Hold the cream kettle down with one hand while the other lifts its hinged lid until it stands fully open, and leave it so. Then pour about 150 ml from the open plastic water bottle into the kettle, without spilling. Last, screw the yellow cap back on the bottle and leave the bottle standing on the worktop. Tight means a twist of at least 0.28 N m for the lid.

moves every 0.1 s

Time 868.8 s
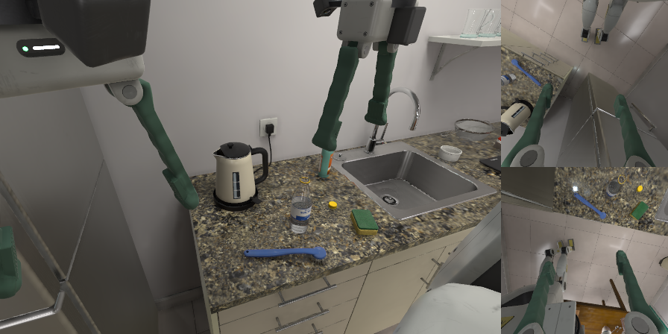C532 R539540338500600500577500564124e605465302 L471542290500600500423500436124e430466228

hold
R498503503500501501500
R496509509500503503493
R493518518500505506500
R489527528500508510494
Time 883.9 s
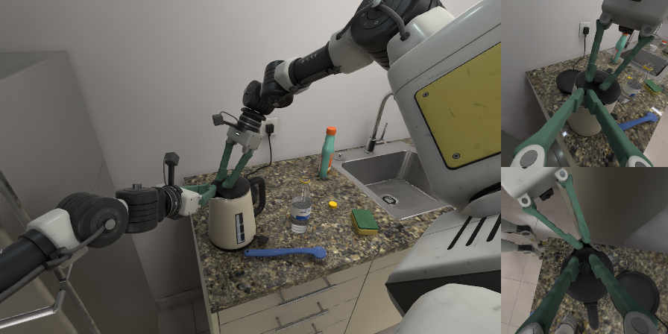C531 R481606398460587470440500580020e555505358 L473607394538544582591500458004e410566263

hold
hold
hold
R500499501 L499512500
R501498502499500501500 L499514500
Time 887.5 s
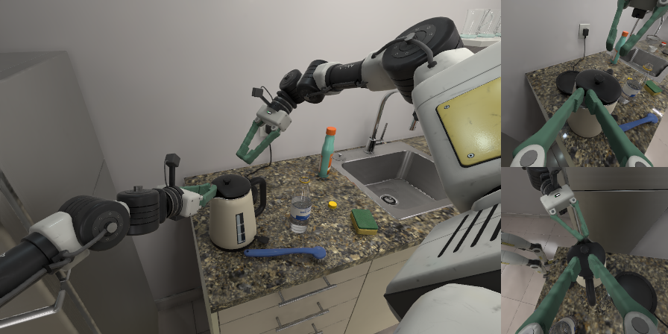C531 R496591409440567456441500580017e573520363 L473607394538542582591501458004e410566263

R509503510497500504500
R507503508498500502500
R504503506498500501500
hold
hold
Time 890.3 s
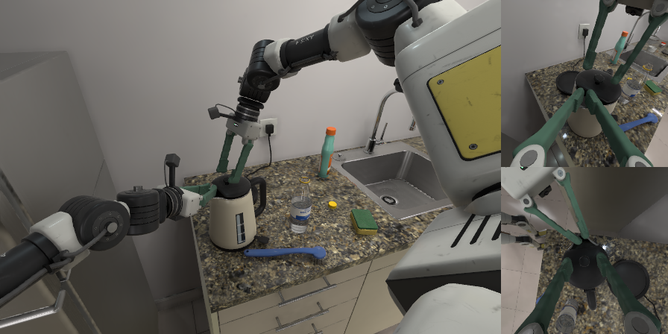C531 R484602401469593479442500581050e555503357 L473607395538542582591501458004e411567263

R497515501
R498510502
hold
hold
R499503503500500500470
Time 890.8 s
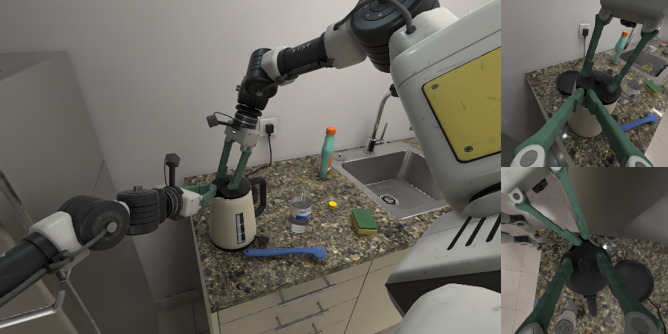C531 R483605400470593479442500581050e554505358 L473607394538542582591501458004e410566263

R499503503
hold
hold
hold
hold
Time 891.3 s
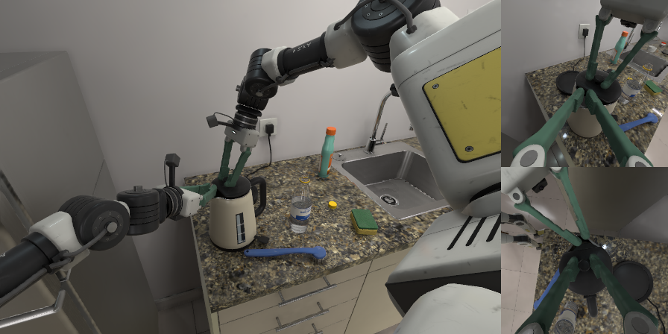C531 R483605400469593479442499581022e554505358 L473607394538542582591501458004e410566263

R499502503499500500500
R500500504498500502500
R501497505496500504500
R503492506495500506500
R505489508493500508500
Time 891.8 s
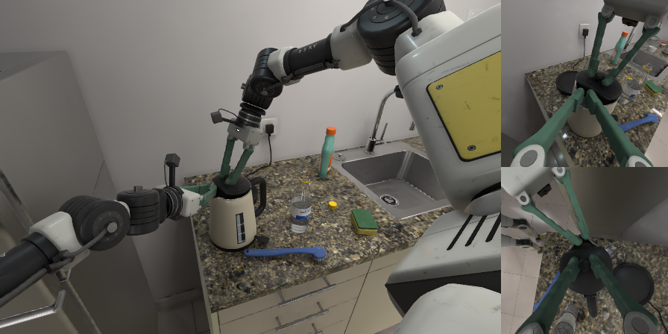C531 R484603401464590475442499581021e558506359 L473607394538542582591501458004e410566263

R507488509492500509500
R508489510493500510500
R508491509493500510500
R507493508493500509500
R503496507
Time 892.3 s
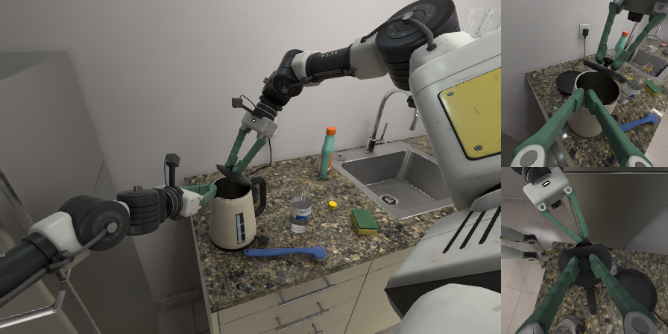C531 R488596404449578463441500581020e567513361 L473607394538542582591501458004e410566263

R500500504
hold
R499502503 L499502503500500500500
hold
hold
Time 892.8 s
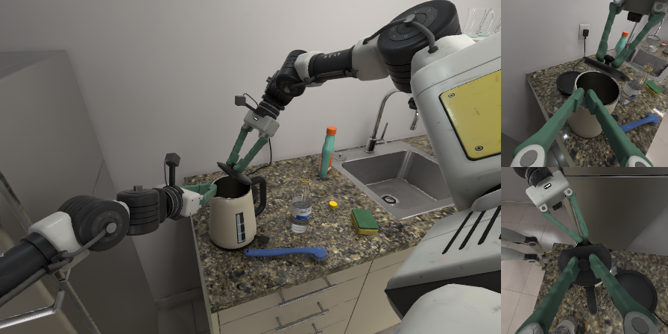C532 R489596404448577463441500581021e568513361 L473607394538542583591502458004e410566262

hold
hold
R500501499500500500496 L500505499
L500507499
L500510500
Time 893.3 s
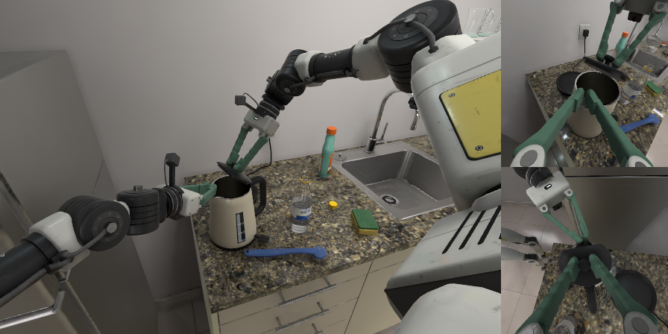C532 R489596404448577463442500581020e568513361 L473607394538542583591501458004e410566262

R501501501499500501506 L500514500
R503499503498500502500 L500516500
R506498504496500504500 L500518500
R508496507495500507500
R510495509494500509500 L499518500
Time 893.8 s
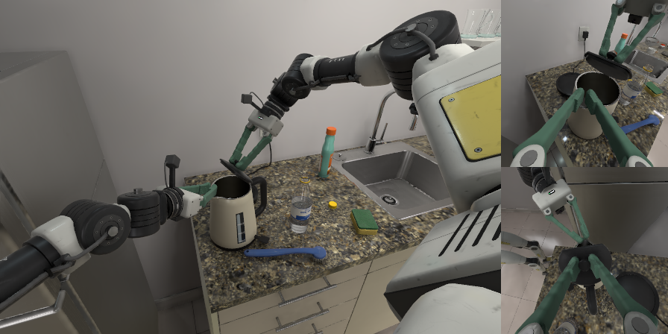C531 R491594406443571459442500581019e571518362 L473607395538540583591502458004e411568262

R512496510493500510500
R512497511493500510500
R511499510493500509500
R510501510494500508500
R508502509495500507500
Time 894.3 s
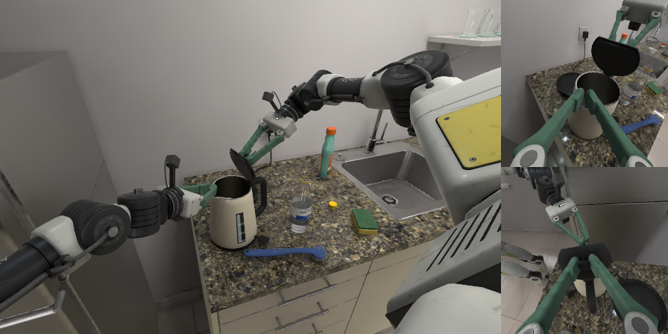C531 R497592410431553451442500581019e575532365 L473607395538540584591502458004e410568262

R507502508496500506500
R506503507498500503500
R504503506499500501500
R503503505500500500500
hold
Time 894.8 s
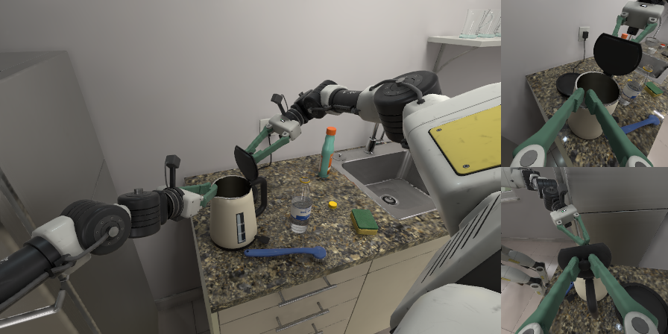C531 R499592412427544448442500581018e575539366 L473607395538540584591502458004e411568263

hold
R500502503500500500500
hold
hold
hold
R500502503500500500530
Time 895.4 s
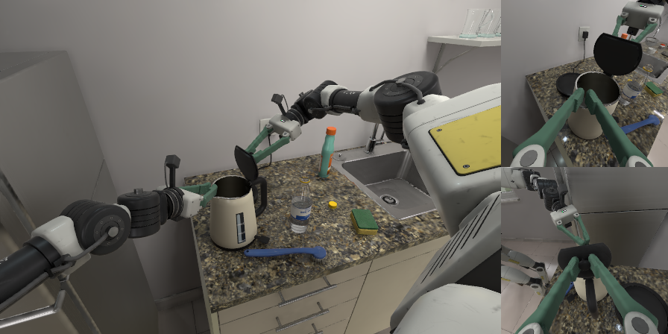C531 R499592412427544448442500581018e574539366 L473607395538540584591502458004e411568263

hold
hold
hold
hold
hold
hold
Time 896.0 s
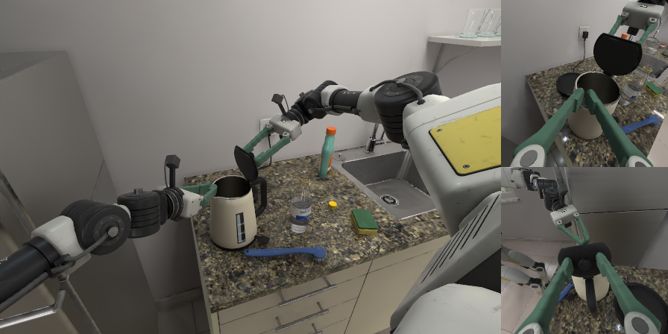C531 R500592412427544448442500581049e574539366 L473607395538540584591502458004e410568263

R502501504500501499500
R505499507501502498500
R510496511500504499500
R514494513499506499500
R514497510499510498500 L499514500
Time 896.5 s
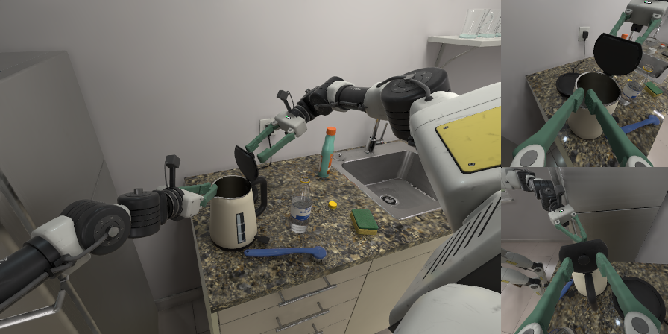C531 R504590415425546452447501585049e578537365 L473607395538540584591502458004e411568263

R510500506500514498500 L499509499
R509504502500517498500 L500499497497499500500
R508505498499518498500 L501488494498498500500
R508505496499519498500 L505479487499496500500
R507505496500519497500 L509479479499493500500
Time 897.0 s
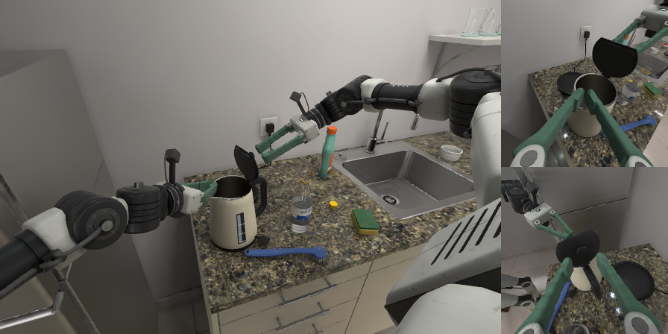C532 R509591414415548478476503597049e605534355 L474602391535542584592501461004e408564261

R508507496500518497500 L512484474500491500500
R508507497499518498500 L513488472500489499500
R508507498499519498500 L513489472500489499500
R508508498500519497500 L512489473500490500500
R508507497500519497500 L509492478500492500500
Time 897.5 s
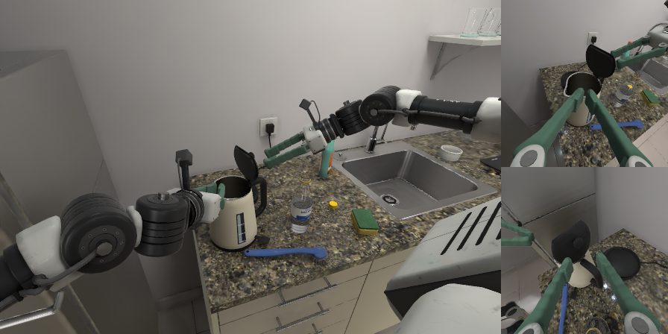C532 R513594413415553508512504599049e624541343 L481594376518542589598501479004e404565259

R508506496499519498500 L506494485500495500500
R508507497499519498500 L503498493499497500500
R509508498499518497500
R509508497499518497500
R508507497500519498500
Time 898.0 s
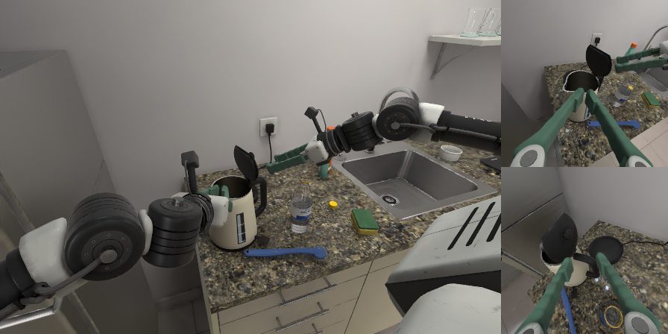C532 R518598411426557537547504588049e633549334 L483593372514542589599501485004e406566260

R508507497500519498500
R508510497499519497500
R503519500499518497500
R497530503499518497500
R492539506499518498500
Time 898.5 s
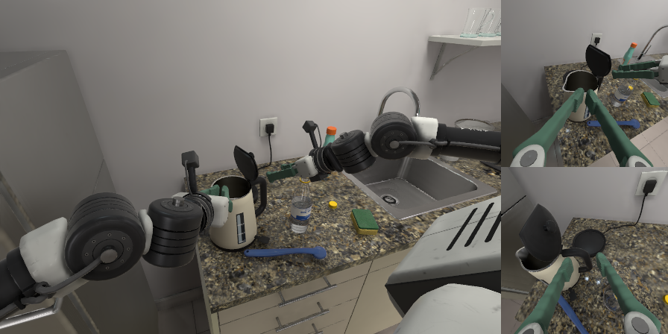C531 R520606410446560559575502566049e631547336 L483593372514543589599501485004e406566260

R488544508500517498500e462479535
R490537507500514498500e460486531
R493525504500510499500
R497512502
R500505500500501499500 L501500499
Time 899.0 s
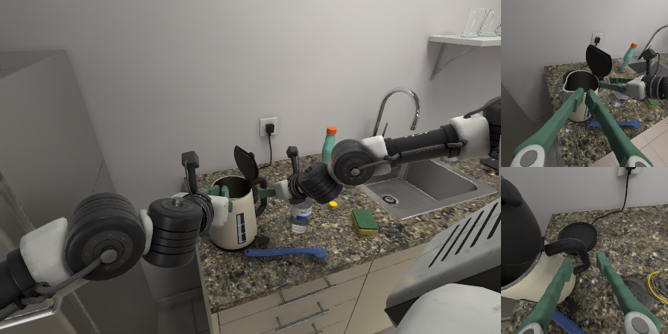C532 R516623413462561570588500547049e616541350 L483593372514543589599501485004e406566260

hold
hold
R499500500
hold
R499501501
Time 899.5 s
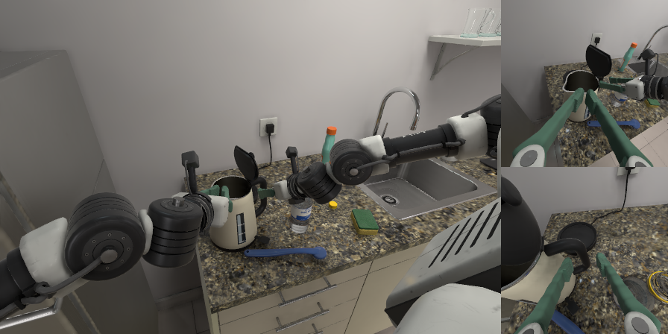C532 R516623413463561570588500547049e615541350 L483593372514543589599501485004e406566260

R498503503 L500500500
R497507507
R494511511
R492513514500500500497
R490514515e479494512
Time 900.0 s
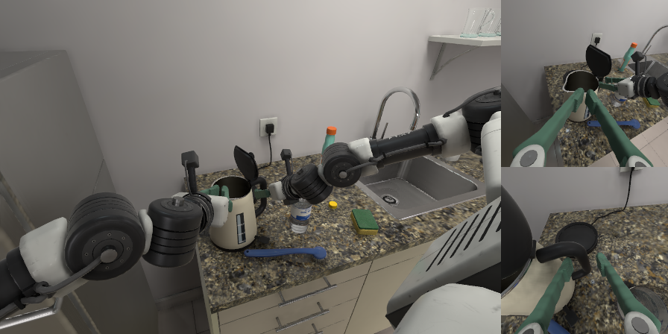C532 R512628419463562570588500547049e609540353 L483593372514543589599501485004e406566260

R492513513e478492511
R494508510e486496507
R497504506e491497504
hold
R500500500
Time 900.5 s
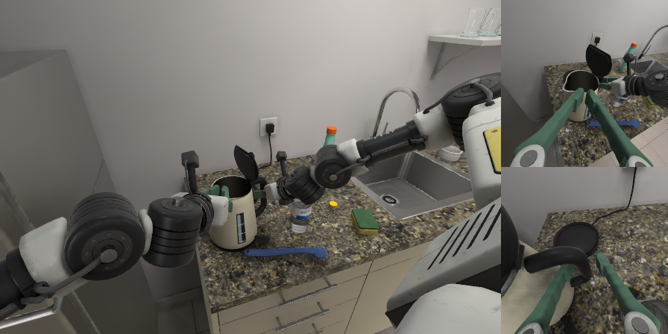C532 R510631422463562570588500547046e602537357 L483593372514543589599501485004e406566260

hold
R500500500500500500460
R500501500500500500460
R500500500500500500460
R500500500500500500460
hold
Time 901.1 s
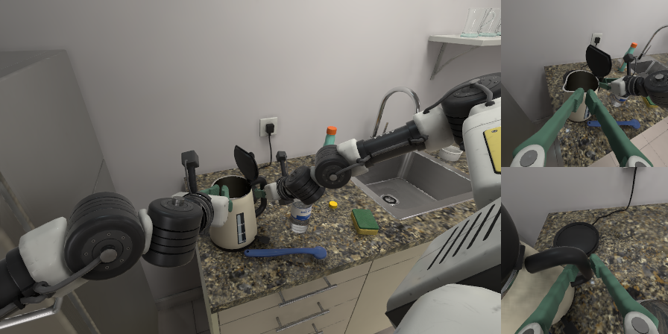C532 R510631422463561570588500547022e602537357 L483592372514543589599501485004e406566260

hold
hold
hold
hold
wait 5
R500499499
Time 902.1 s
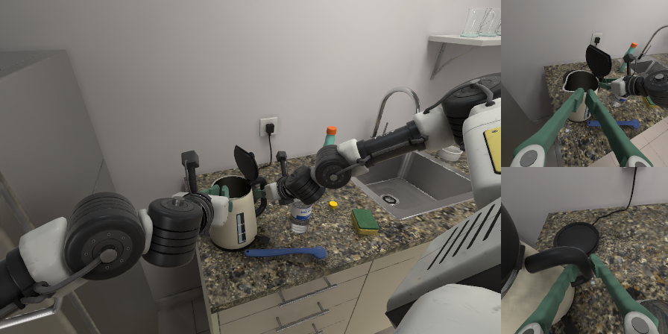C532 R510631422463561569588500547021e602537357 L483593372514543589599501485004e406566260

R501498498
R501498498
R500498498500500500500
hold
hold
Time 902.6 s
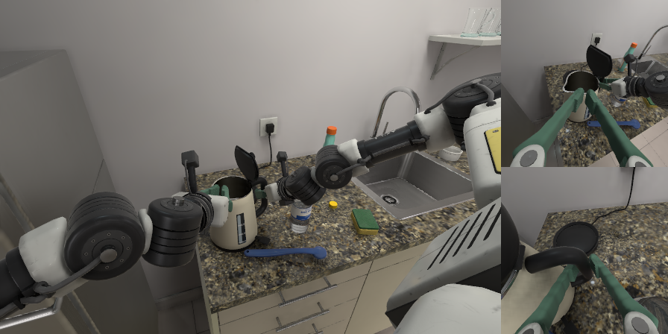C532 R511631421463562570588500547021e602537357 L483592372514543589599501485004e406566260

R498492501
R497486502
R495475504
R495467505
R497468513499503503500
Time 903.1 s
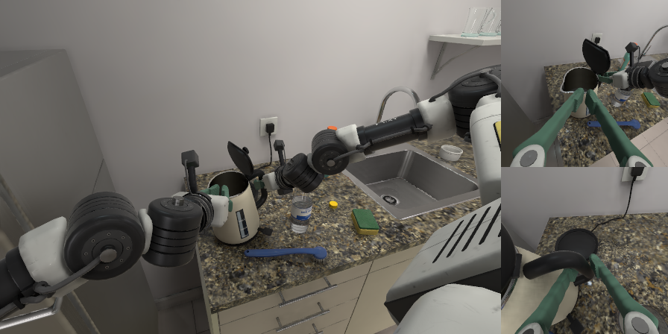C532 R509622424465562571588496547022e602534356 L483592372514543589599501485004e406565259

R498475521498505505500
R502484532498507505500
R506491539497508506500
R508493543497509506500
R507493543497509506500
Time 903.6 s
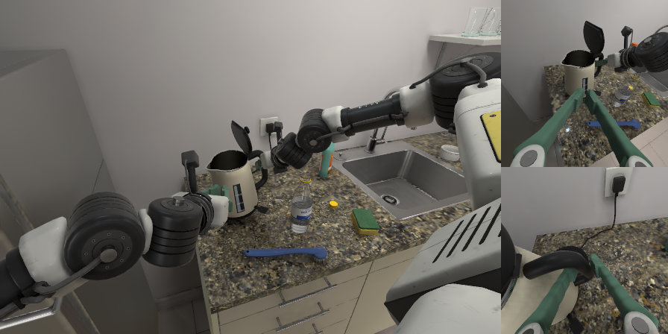C532 R512617445474562574594499534022e594530359 L483593372514543589599501485004e406566259

R507493542498509505500
R507494539498508505500
R506498533498507505500
R505502525498505506500
R503504513499503505500
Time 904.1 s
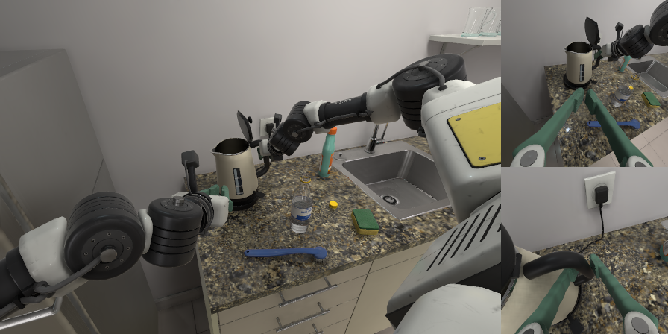C532 R515618464483562577598501521022e581531363 L483593372514543589599501485004e406565259

R501503503
R500500498
hold
hold
R500496498498500506500
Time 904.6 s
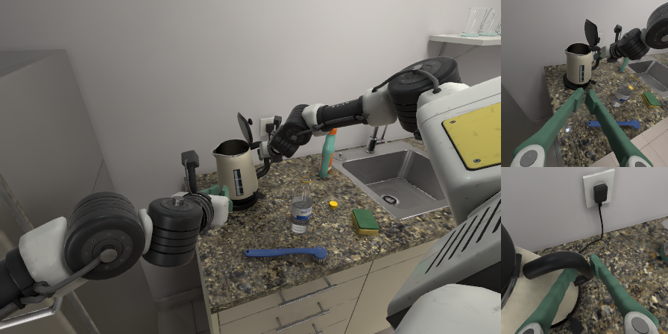C532 R515620464483562577598500521022e579533363 L483593372514543589599501485004e406565259

hold
R500495498498500506500
R499495497
R499495497498500506500
R499497498498500506500
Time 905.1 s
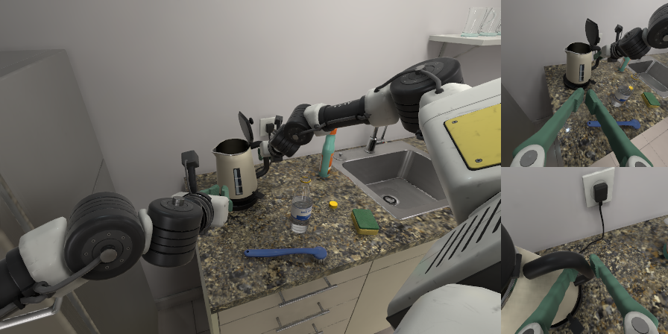C532 R515620464482562576598503521022e580533363 L483593372514543589599501485004e406566259

R500499499497500507500
R499500499497501508500
R499501500497501509500
R498502500497500508500
R499504498497499506500
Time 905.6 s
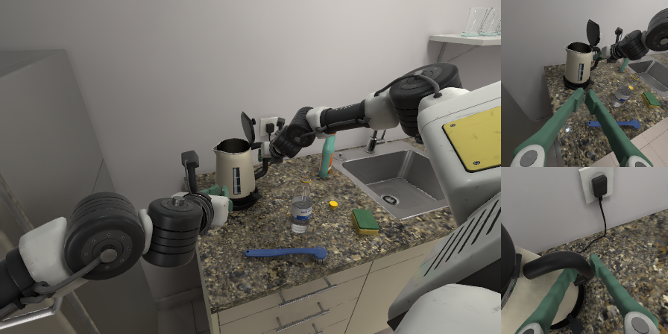C532 R514623465478563574597510520022e581535363 L483593372514543589599501485004e406566259

R499505497498500505500
R500505498
R500504498498500505500
R500504497
R500502497
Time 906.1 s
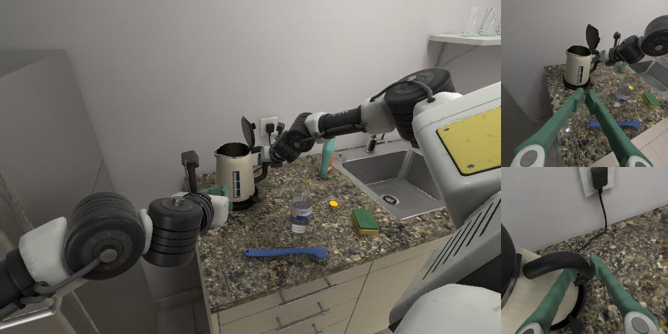C532 R514627465477564574597511520022e579537364 L483593372514543589599501485004e406566259

R501501497
hold
R500501498
hold
hold
